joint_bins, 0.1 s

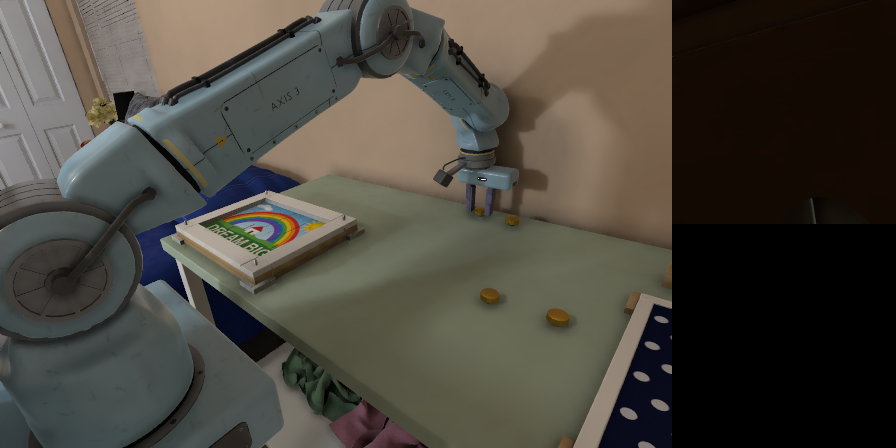R joints 6 63 3 60 -22 67 -20, 733 -48 20, 1 0 -100, 0 -100 0, 27. Torso joints 472. Base. Camera 46 -381 341, 60 67 -42, 71 -70 -10

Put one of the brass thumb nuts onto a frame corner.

128 128 128 128 128 128 128 63 128 128 128 128
